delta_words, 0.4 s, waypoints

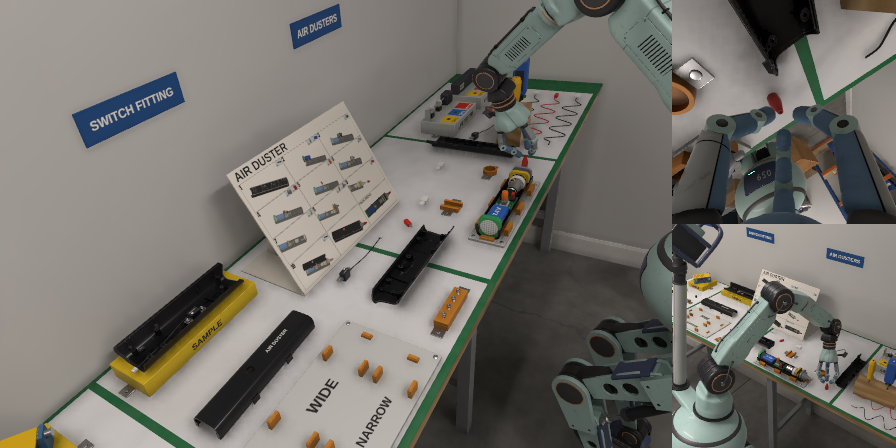R 455 645 1249, 42 91 -1, 91 -42 -3, 22, tips 0 -19 146, 17 10 147, -16 9 146. Base. Camera 1498, -7 55 83, 99 12 0

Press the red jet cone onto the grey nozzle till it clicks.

R right 2 down 11 away 2 tipaway 0 open 1i500500500m501500500 B500500500
